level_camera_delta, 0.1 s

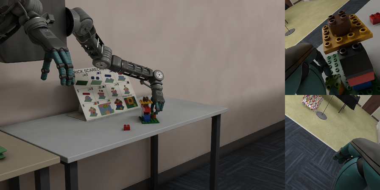R -235 171 1063, 0 100 0, 77 0 -64, 96, tips 15 -12 123, 21 106 124, 4 106 125, -13 107 122. L 61 543 2104, -18 98 -6, -32 0 95, 15, tips 17 -26 107, 18 -67 107, 6 -45 63, -10 -43 56. Base. Camera 1308, 0 20 98, 100 0 0

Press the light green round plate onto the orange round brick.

R499500499500500500500 L495510498500500501485t501485494i503516494m500500500r500500500 B500500500
